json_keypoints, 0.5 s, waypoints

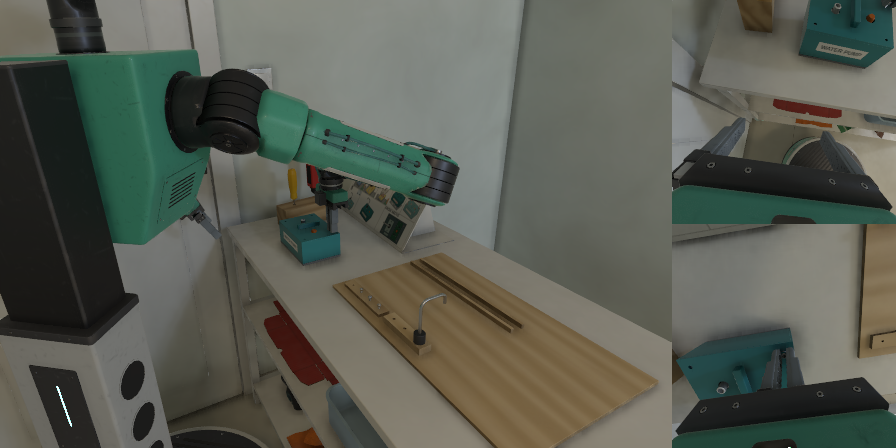R 501 -315 93, -1 0 -100, -78 -63 0, 8. L 450 35 96, 33 -41 -85, -78 -62 0, 110. Base. Camera -644 -571 610, 90 19 -40, 20 -98 -3
{"right": {"points": [502.1, -315.6, 212.9, 511.8, -306.3, 92.8, 490.1, -323.8, 92.9]}, "left": {"points": [410.3, 84.0, 198.2, 399.2, -5.5, 95.7, 500.7, 75.7, 96.3]}, "base": [0.0, 0.0, 0.000]}

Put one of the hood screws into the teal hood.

{"right": {"points": [502.6, -315.7, 210.7, 509.4, -308.8, 90.6, 493.5, -321.6, 90.7]}, "left": {"points": [410.1, 84.0, 198.2, 399.0, -5.6, 95.8, 500.5, 75.7, 96.4]}}
